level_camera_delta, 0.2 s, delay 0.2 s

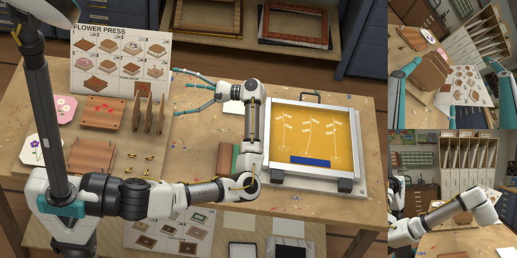R 29 1465 1353, -94 24 24, 12 -43 90, 175, tips 0 -96 200, 83 48 200, -83 48 200. Base. Camera 1695, 4 78 62, 100 -6 0

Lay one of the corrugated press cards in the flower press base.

R492493488505487497500t500500500i500500500m500500500 B500500500
